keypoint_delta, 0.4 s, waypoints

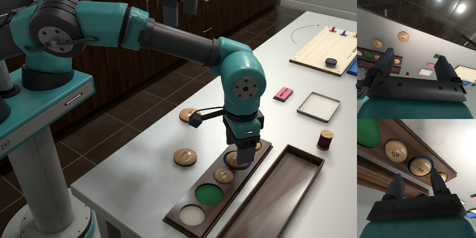R 145 525 585, 8 100 0, -21 1 98, 60. L 7 318 888, 0 100 0, 49 0 87, 94. Camera 590, 0 60 80, 100 0 0

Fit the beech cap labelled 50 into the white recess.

R536507559512497498541496501 L500500500
